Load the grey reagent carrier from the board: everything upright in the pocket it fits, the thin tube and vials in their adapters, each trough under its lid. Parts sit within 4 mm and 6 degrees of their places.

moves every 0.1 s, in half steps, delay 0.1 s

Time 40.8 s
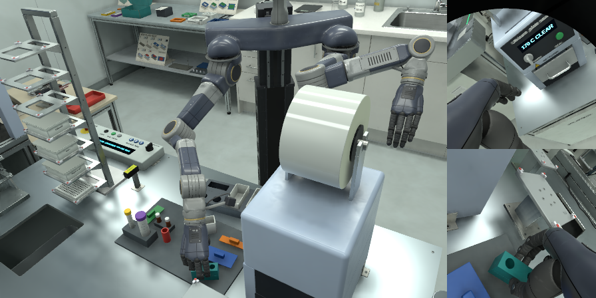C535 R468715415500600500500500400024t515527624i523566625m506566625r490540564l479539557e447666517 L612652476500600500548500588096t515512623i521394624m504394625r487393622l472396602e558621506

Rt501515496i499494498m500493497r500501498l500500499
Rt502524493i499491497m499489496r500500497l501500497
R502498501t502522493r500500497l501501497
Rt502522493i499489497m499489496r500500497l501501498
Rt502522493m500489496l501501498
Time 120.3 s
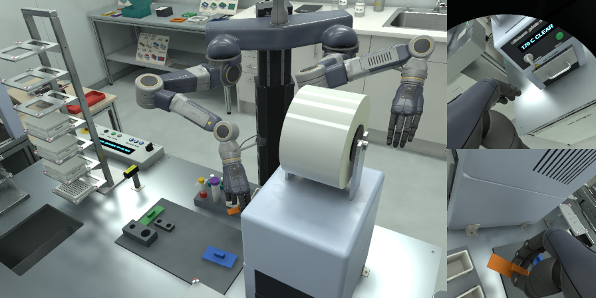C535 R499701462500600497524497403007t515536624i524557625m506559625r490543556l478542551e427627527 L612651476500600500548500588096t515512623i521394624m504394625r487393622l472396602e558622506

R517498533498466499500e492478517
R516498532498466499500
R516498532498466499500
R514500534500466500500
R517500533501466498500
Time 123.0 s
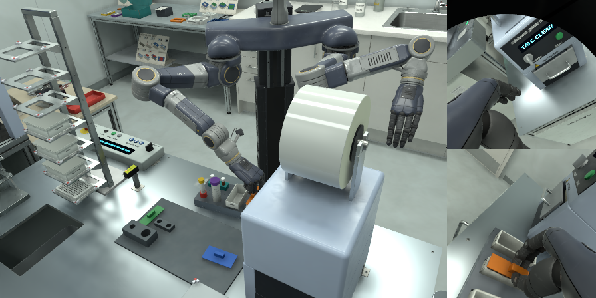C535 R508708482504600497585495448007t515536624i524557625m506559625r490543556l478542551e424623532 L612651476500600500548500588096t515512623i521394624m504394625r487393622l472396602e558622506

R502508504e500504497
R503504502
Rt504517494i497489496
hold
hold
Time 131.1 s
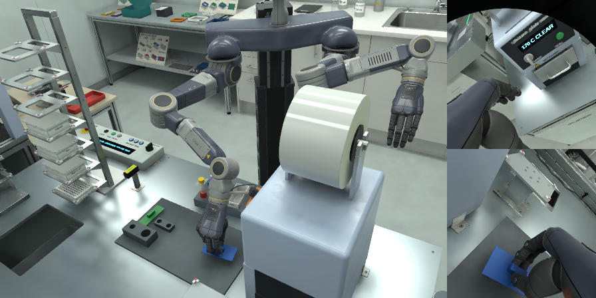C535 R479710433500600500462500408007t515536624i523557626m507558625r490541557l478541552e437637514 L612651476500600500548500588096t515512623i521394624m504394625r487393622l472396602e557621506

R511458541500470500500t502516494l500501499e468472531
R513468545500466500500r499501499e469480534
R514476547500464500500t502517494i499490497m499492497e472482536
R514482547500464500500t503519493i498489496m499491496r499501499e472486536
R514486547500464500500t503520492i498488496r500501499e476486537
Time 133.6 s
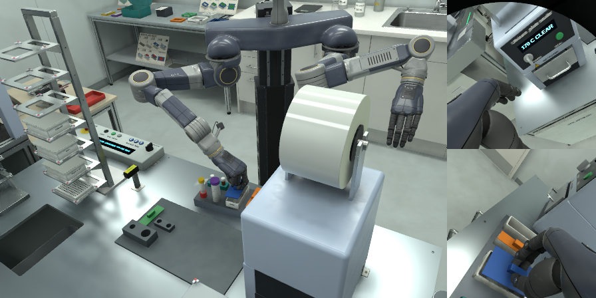C535 R494704489501600499590499457007t515535624i524557625m506558625r490543556l478542551e416635552 L612651476500600500548500588096t515512623i521394624m504394625r487393622l472396602e557621506

R502510501
R502506501e503496490
Re502492491
Le500498500
Re501502498
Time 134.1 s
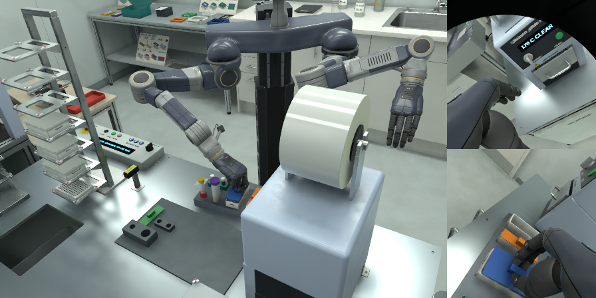C535 R494706489501600499590499457007t515535624i524557625m506558625r490543556l478542551e416634551 L612651476500600500547500588096t515512623i521394624m504394625r487393622l472396602e558621506

hold
hold
hold
hold
R502500501t504517494i498491497
R502502501499504502500
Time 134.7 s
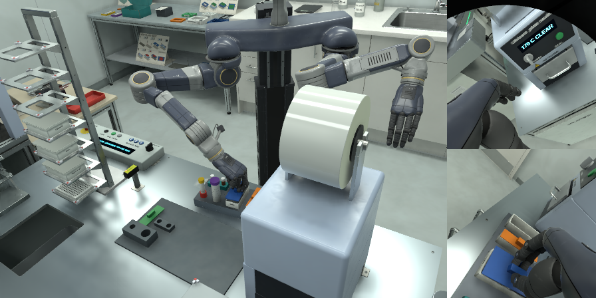C535 R494706489501600499590499457007t515535624i524557625m506558625r490543556l478542551e416635551 L612652476500600500548500588096t515512623i521394624m504394625r487393622l472396602e558621506

R503506502
R503508502
R502510501t502516494
R502510501
R500508503
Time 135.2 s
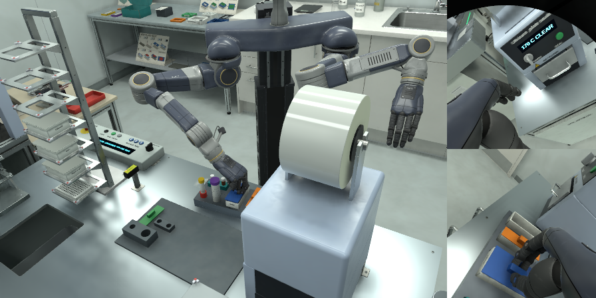C535 R494709489500600499589499455007t516535624i524557626m506558625r490543556l478542551e417636551 L612651476500600500548500588096t515512623i521394624m504394625r487393622l472396602e558621506

Ri498490496
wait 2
Rt503518494
hold
R502500501
hold
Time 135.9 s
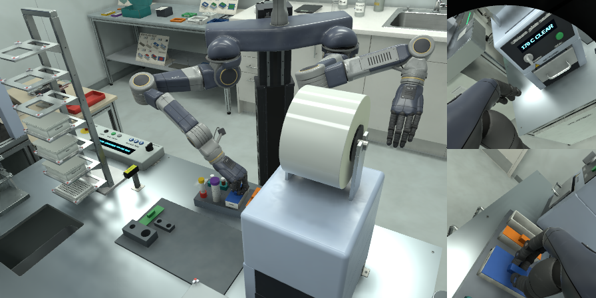C535 R494709489500600499589499455008t515534625i524558626m506558625r490543556l478542551e417636551 L612651476500600500548500588096t515512623i521394624m504394625r487393622l472396602e558621506

hold
Rt501511497i499494498m500496498
Rt500502500i500499500m500499500
Rt500499500i500501500m500501500
Rt500498500i500503500m500503500
Rt500497500i500504500m500504500
Rt500494500i500508500m500506500r500499501l500499501
Rt500492500m500505500r500500503
Rt500492500i500506500m500504500r500498506l500499504
Rt500493500r500499504
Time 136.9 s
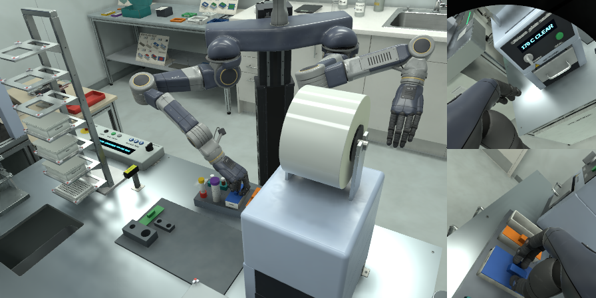C535 R494709489500600499589499455021t515529624i524565626m506565625r490543558l478541552e417636551 L612652476500600500548500588096t515512623i521394624m504394625r487393622l472396602e558621506

Ri499502499r500498506l501499506
Rr500499505
R502500501t500499500l501499504
Rt500504499i500498500m500498499
Rt501513497i500494499m500494498r500500498l500500499
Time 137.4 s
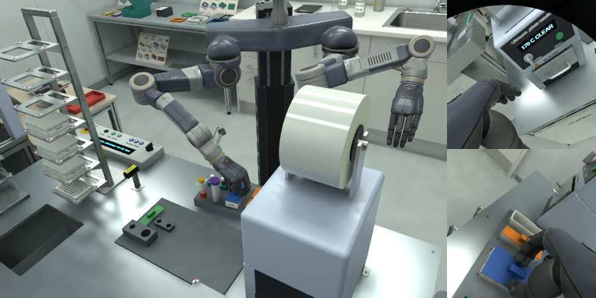C535 R494709489500600499589499455027t515524624i523568625m506566625r490540566l479539559e417636551 L612651476500600500548500588096t515512623i521394624m504394625r487393622l472396602e558621506

Rt502521495i499490498m499491497r500500497l501500497
R502494501t501514497i499494499m499494498r500500497
R502482501t499491503i501505502m500506502r500500502l500500502
R499462502t498487504i501507502m501507503r500500502
R490438500500502500500t498486503m501508502r500500502e496466515 Le500500500
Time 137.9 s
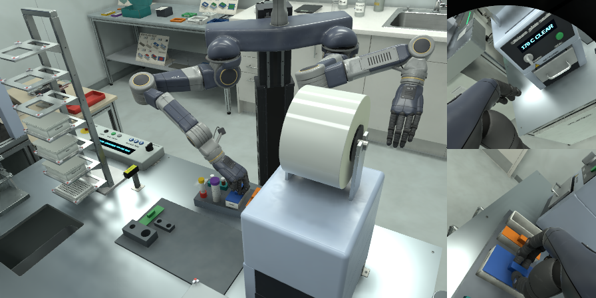C535 R494707489500600499589499455015t516533623i523564625m506563624r490540564l479539558e416634552 L612651476500600500548500588096t515512623i521394624m504394625r487393622l472396602e558621506

R476424499t500495500i500502500m500502500r500500501e494464528
R451426495500502500500t500501500e494476541
R428436492500504500500i500499500e494484551
R412454490500504500500t500502500m500499500e495500549
R405472489500504500500e498510539
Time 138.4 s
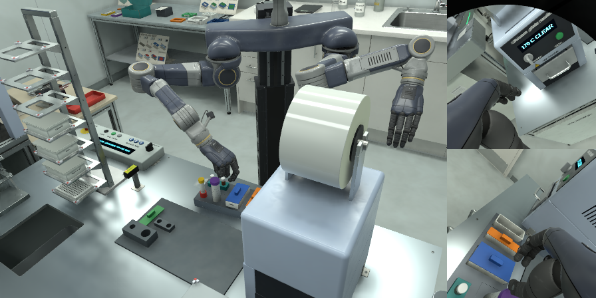C535 R480689487500600498588499453026t515526625i524567626m506567625r490540566l478539559e415629564 L612651476500600500548500588096t515512623i521394624m504394625r487393622l472396602e558621506

R401486487502506501500e499510527
R400492488502506501500e500512520
R400498488502504501500e500512513 Le500500500
R400506488502504501500e500512503
R401512487502506501500e500512497
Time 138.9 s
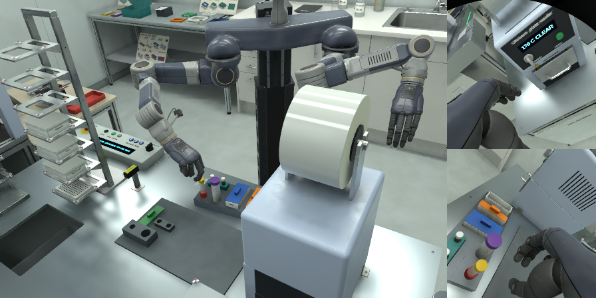C535 R452686483500600499586499449025t515527625i524567626m506567625r490540566l478539559e415632570 L612652476500600500548500588096t515512623i521394624m504394625r487393622l472396602e558621506

R403518488e500516490
R406530491500504500500e501524483
R413542491500504500500e502528478
R423558491500504503500e502532474
R438570492500504503500e504536472
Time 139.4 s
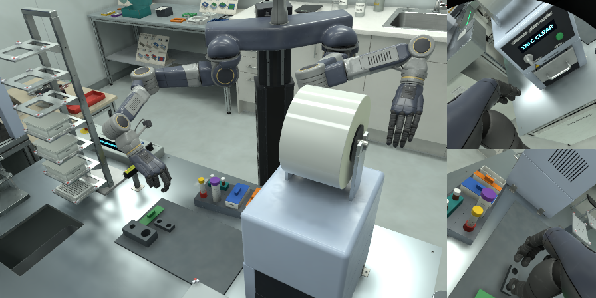C535 R426695480501600500584499445025t515527625i524567626m506567625r490540566l478539559e415639566 L612652476500600500548500588096t515512623i521394624m504394625r487393622l472396602e557621506

R456576494e505538474
R476572499e506536476
R492552501
R499528502
hold
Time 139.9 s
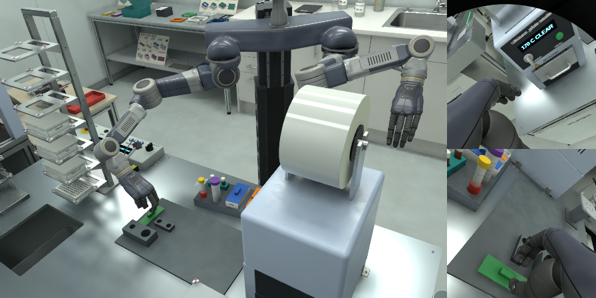C535 R417713478501600500583499444025t515527625i524567626m506567625r490540566l478539559e416648561 L612651476500600500548500588096t515512623i521394624m504394625r487393622l472396602e558621506

R502500501
hold
hold
R503502502500502500500
R503510502
R502518504
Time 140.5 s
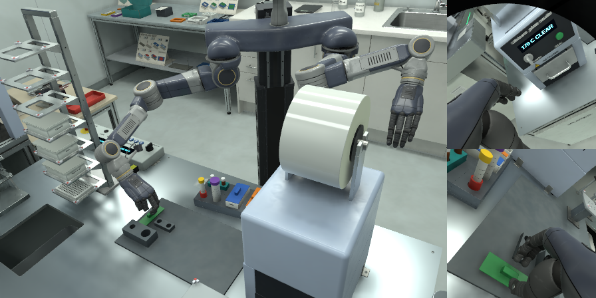C535 R417714478500600500582500443025t515527625i524567626m506567625r490540566l478539559e417648561 L612651476500600500548500588096t515512623i521394624m504394625r487393622l472396602e558621506

R503524502502500501500
R503520502
R503512502
hold
R502500501
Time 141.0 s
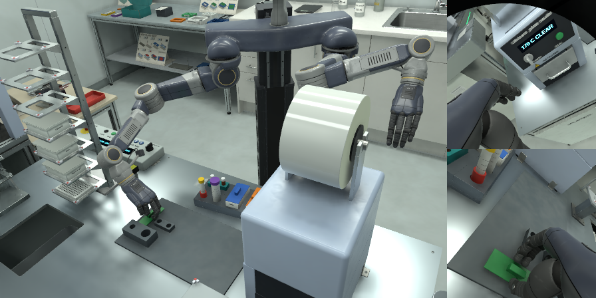C535 R418720478500600501582501443025t515527625i524567626m506567625r490540566l478539559e417651561 L612652476500600500548500588096t515512623i521394624m504394625r487393622l472396602e558621506

hold
hold
Rt500504500i500495500m500496500
Rt500505500i500494500m500495500
Rt500505500i500494500m500495500
Rt500505500i500494500m500495500
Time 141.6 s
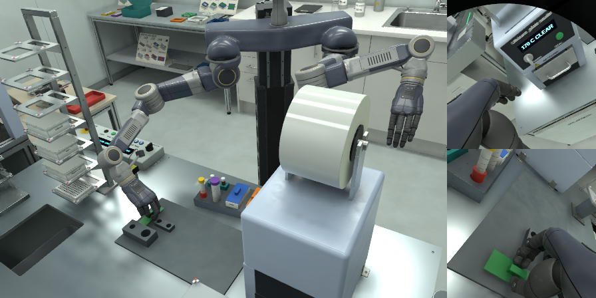C535 R418720478500600501582501443016t515531625i524562626m506562625r490540566l478539559e417651560 L612651476500600500548500588096t515512623i521394624m504394625r487393622l472396602e558621506

Rt500505500i500499500m500495500
Rt500501499i500497499m500498500
Rt501510497i499493498m500497499r500500499
Ri499493498m500496498r500500498l501500498
Rt501510497r500500497
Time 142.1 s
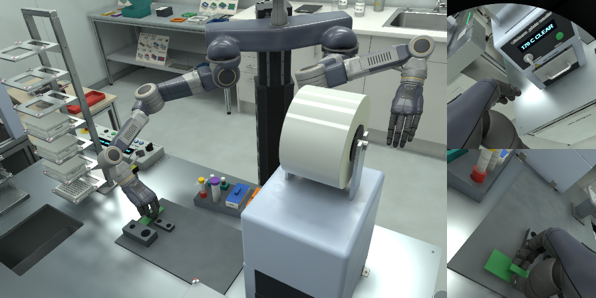C535 R418720478500600501582501443008t515535624i524558625m506558625r490540565l479539559e417651560 L612651476500600500548500588096t515512623i521394624m504394625r487393622l472396602e558621506

Rt501510497i499494498m500495498r500500497l501500497
Rt501511497r500500497
Rt501512497i499493498l500500498
Rt501514496m499494498r500501498l500501498
R502496504t501515495i498492497m499493497r500501498
R502486504t501516495i498491497m499492497l500501498
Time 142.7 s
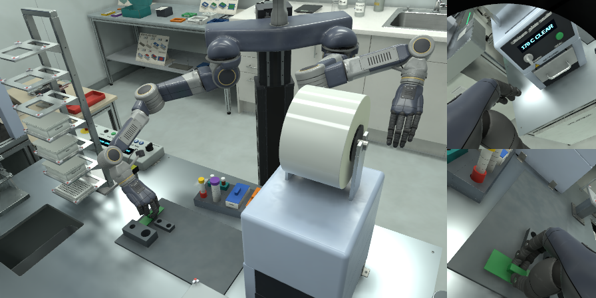C535 R418720478500600501582501443007t515535624i524557626m506558625r490541560l479540555e417651561 L612651476500600500548500588096t515512623i521394624m504394625r487393622l472396602e558621506

R503470502t502517494i498490496m499492496r500501498
R512442501t502518494m499491496r500501498l500501498e492468507
R524422501m500492496r499501498l500501498e490452510
R546416500t502517494i498491497r499501498
R563420501500498500500t502516494
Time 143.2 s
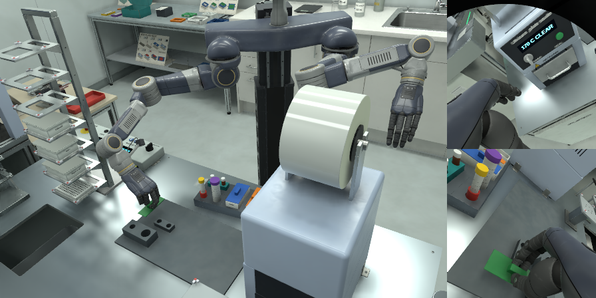C535 R423704478500600501582501443007t515535624i524557625m507558625r490542558l478542552e415642564 L612651476500600500548500588096t515512623i521394624m504394625r487393622l472396602e558621506

R578434500500496500500m499493497r500501498l500500499e496466505
R588446500498496499500t501515495e498468503
R594458499500496497500t501514495i499492497m499494497e498472499
R600466499
R604474500500496500500
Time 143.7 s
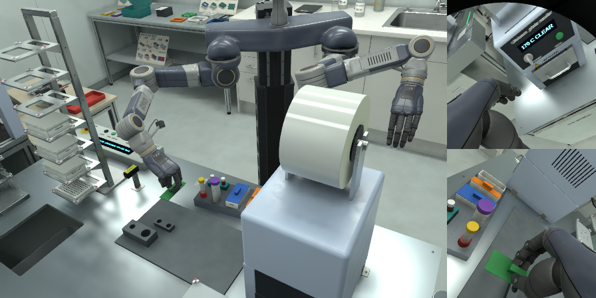C535 R447690478500600501584500446007t515535624i524557625m506558625r490543556l478542551e415634565 L612652476500600500548500588096t515512623i521394624m504394625r487393622l472396602e558621506

R604478500500496500500e501482476
R604484500498496499500t502516495i498491497m500493497e503480467
R604490500498496499500e505480461
R604494500500496500500e507484452
R604494500501496498500e511482443
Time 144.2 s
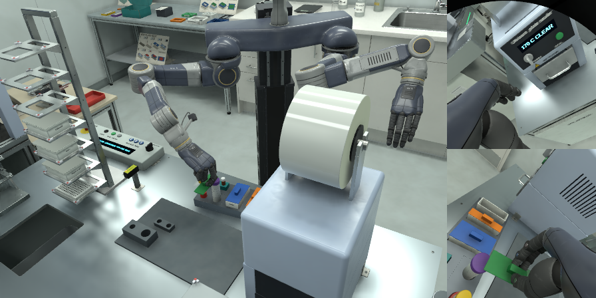C535 R476687477500600501586501449007t515535624i523557626m506558625r490543556l478542551e416628555 L612652476500600500548500588096t515512623i521394624m504394625r487393622l472396602e558621506

R605496498t502515495e515476438
R606502501498496499500t502514495i499492497e523480432
R604508500t502514496m499494497e526484427
R602514498500496500500t502513496e535484419
R600524499500496500500i498493497e542490416
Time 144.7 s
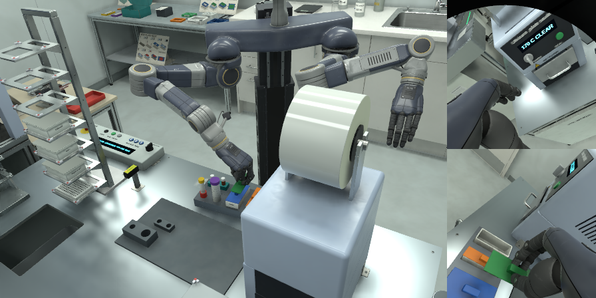C535 R504689476500600501588501453007t515535624i524556625m506558625r490543556l478542551e423622536 L612651476500600500548500588096t515512623i521394624m504394625r487393622l472396602e557621506

R593536501498496499500e546504421
R572548502e538512438
R549554502498498499500t502514495i499492497e532518452
R526548502t502515495e522522469
R509536502t502516495e508520486
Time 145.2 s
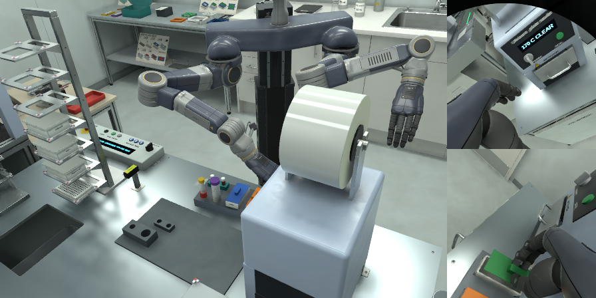C535 R521701476500600501589500455007t515535624i524556625m506558625r490543556l478542551e432624520 L612652476500600500548500588096t515512623i521394624m504394625r487393622l472396602e557621506

R502524501i498491497m500493497e506518492
R500514500e504512495
R500508503
R500506503
Rt502514495i498492497m500494497
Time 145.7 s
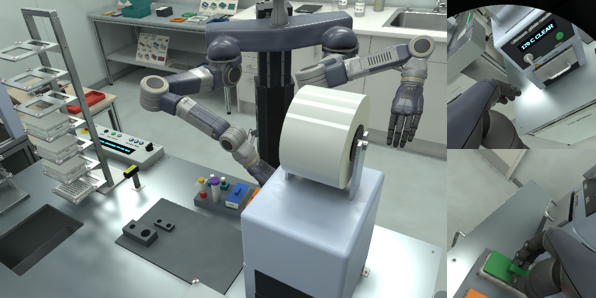C535 R521706476501600501589500455007t515535624i524556626m506558625r490543556l478542551e433627519 L612652476500600500548500588096t515512623i521394624m504394625r487393622l472396602e557621506

hold
Rt502513496m500494498
hold
Rt502514496
R502502501502504501500m499494497
R500504500503506500500
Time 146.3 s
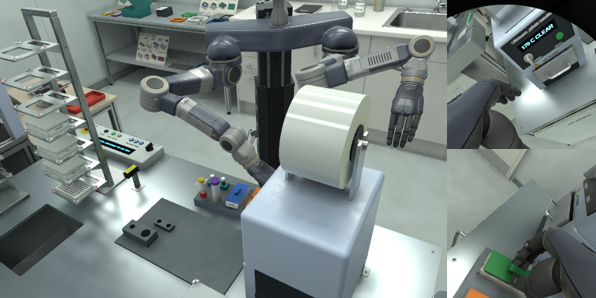C535 R521706476501600501589500454007t515535624i523556625m507558625r490543556l478542551e433627519 L612651476500600500548500588096t515512623i521394624m504394625r487393622l472396602e558621506

R500508500t501512496i499493497m499495497
R500510503
R500510503t501511497m500496498
R502510504t502514496i498492498m500494498
R503506502t502516495i498491497m500493497
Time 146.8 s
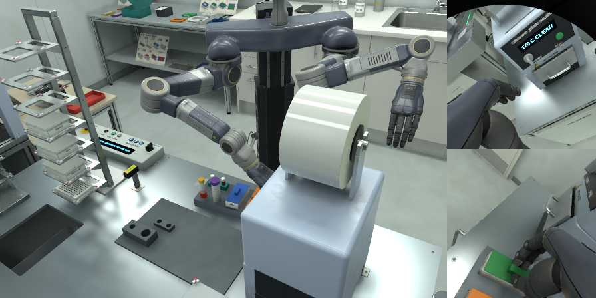C535 R521709476501600502588500452007t514534625i524556625m506558625r490543556l478542551e433629519 L612652476500600500548500588096t515512623i521394624m504394625r487393622l472396602e558621506

hold
Rt502513496i499492497m500494498
Rt502512496i499493497m500495498
R500500503502500501500t502510497i499494498m500496498
Rt500504499i499498499m500498499
Rt500499500i499500500m500501500
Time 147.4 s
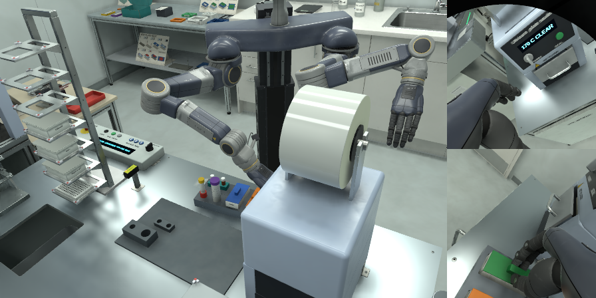C535 R521709476500600503588501452007t515534625i524556626m507558625r490543556l478542551e433629518 L612652476500600500548500588096t515512623i521394624m504394625r487393622l472396602e558621506

Rt500498500i500502500m500502500
Rt500497500i500503500m500503500
Rt500496500i500504500m500504500
Rt500493500i500509500m500507500r500499504l500499503
Ri500507500
Rt501497500i500506500m500505500r500498507l501498506
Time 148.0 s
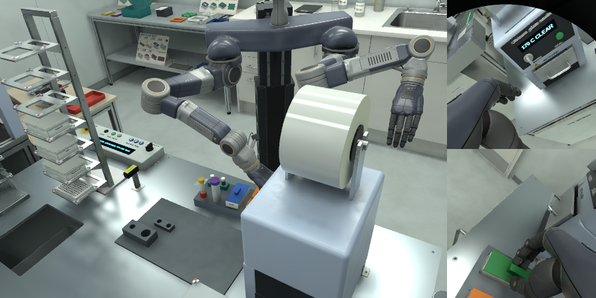C535 R521709476500600503588501452021t514528625i523563625m507564625r490542558l478541552e433629518 L612652476500600500548500588096t515512623i521394624m504394625r487393622l472396602e558621506

Rt501500500i500502500
Rr500501503l500500503
Ri500499500m499501501r500500502l500500502
Rr500500502
Rr500499502
Rl501500501
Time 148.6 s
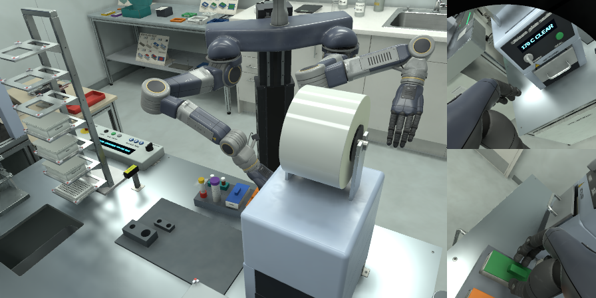C535 R521709476500600503588501453025t515527625i523566625m506567625r490541565l478539559e433629518 L612651476500600500548500588096t515512623i521394624m504394625r487393622l472396602e558621506

R502498501
R502490501
R502478501r500500501
R499454504m501499500e497472508
R499432507e492460514
R496428525e486458525
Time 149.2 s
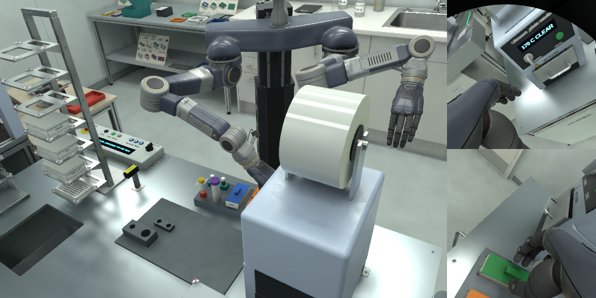C535 R521702476500600502588501452025t515527625i523566625m506567626r490541566l479539559e432623520 L612652476500600500548500588096t515512623i521394624m504394625r487393622l472396602e558621506

R493434548e475466539
R491448551500500500500e475492539
R492464539e480502530
R496472522e489502517
R501474508e495506506
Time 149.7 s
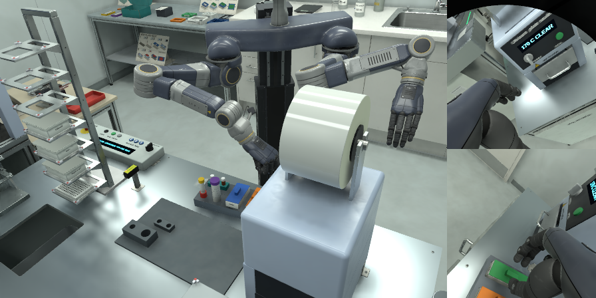C535 R519688486500600502588501453024t515527625i523566625m507567626r490541566l479539559e427619529 L612651476500600500548500588096t515512623i521394624m504394625r487393622l472396602e558621506

R503484502
R502494501
hold
hold
hold
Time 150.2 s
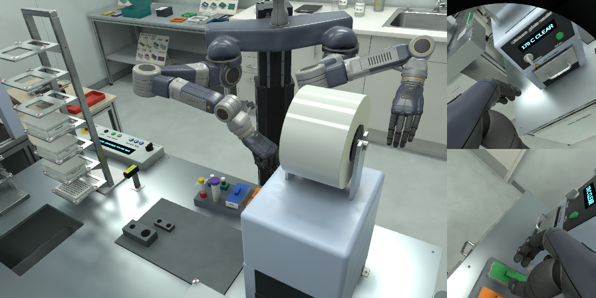C535 R519685486500600502588501453024t515527625i523566625m507567626r490541566l479539559e426619530 L612652476500600500548500588096t515512623i521394624m504394625r487393622l472396602e558621506

hold
hold
hold
hold
hold
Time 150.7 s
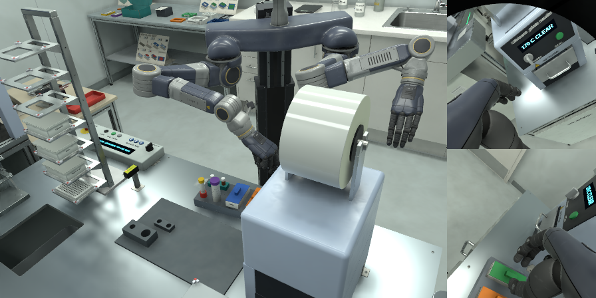C535 R519685486500600502588501453024t515527625i523566625m507567626r490541566l479539559e426619530 L612652476500600500548500588096t515512623i521394624m504394625r487393622l472396602e557621506

done
